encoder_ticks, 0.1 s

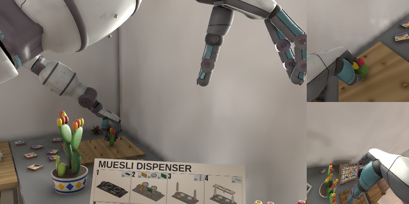R joints 71 69 -31 92 47 -91 42, 697 -651 559, 8 -6 -99, 80 -59 10, 119, tips 21 -14 152, 30 130 154, 6 130 155. L joints 90 59 -119 69 69 -20 38, 759 587 65, -1 6 -100, -100 -7 0, 9, tips 21 -42 153, 34 -72 155, 9 -72 154. Torso joints 557. Camera 363 -1115 629, 34 92 -21, 94 -35 1
2855,2829,1690,3094,2583,1009,2526,119,21,-14,152,30,130,154,6,130,155,3073,2715,692,2833,2828,1815,2477,9,21,-42,153,34,-72,155,9,-72,154,557

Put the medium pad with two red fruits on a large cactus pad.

2852,2830,1689,3094,2584,1011,2527,119,21,-14,152,30,130,154,6,130,155,3103,2731,683,2869,2814,1791,2492,0,23,-52,151,32,-64,153,8,-68,152,558
